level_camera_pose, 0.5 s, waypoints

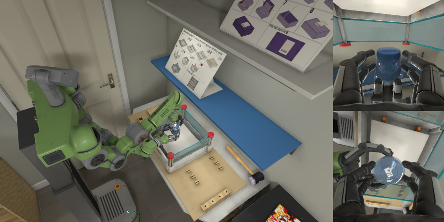R 54 1016 888, 0 100 0, 71 0 70, 57, tips 19 -35 146, 18 38 146, -18 36 146, -18 -36 146. L 52 1049 886, 71 7 70, -70 0 71, 61, tips 19 38 147, 18 -39 147, -18 -39 146, -18 39 147. Base. Camera 1240, 0 70 71, 100 0 0
R514754472500600500571500570057t500500500i500500500m500500500r500500500 L513762471571507570430500571061t500500500i500500500m500500500r500500500 B500500500

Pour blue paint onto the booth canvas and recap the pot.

R514754472500600501571500570042t499537486i503447476m503448475r503552476 L513762471571507570430500571030t500463488i500548483m500546483r500454483
